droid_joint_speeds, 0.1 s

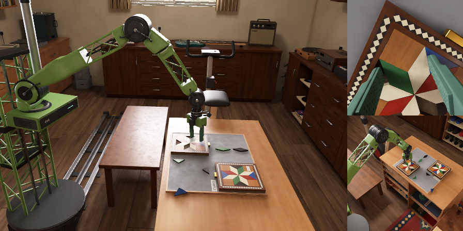R joints -13 57 88 -5 32 -42, 954 200 36, 6 -3 -100, 86 -51 7, 64. Torso joints 687. Base. Camera 1243 -1199 831, -27 87 -42, 95 30 2

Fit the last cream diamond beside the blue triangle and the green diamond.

[0.00, -0.04, 0.03, 0.00, 0.00, 0.00, 0.38, 0.000, 0.000, 0.000, 0.00]
